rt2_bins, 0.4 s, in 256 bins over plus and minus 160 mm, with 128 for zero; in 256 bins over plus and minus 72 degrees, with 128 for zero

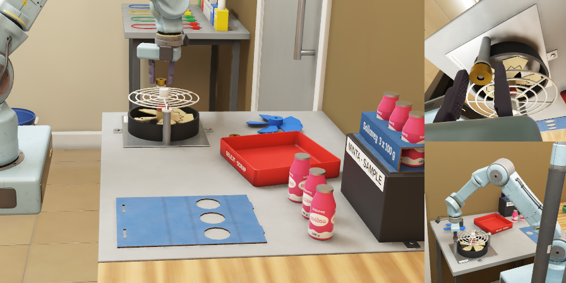R 466 349 105, 0 0 -100, 96 -27 0, 36. Base. Camera 319 -1387 572, 14 93 -34, 99 -14 4

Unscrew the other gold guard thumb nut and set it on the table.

0 124 124 128 128 128 83 128 128 128 128
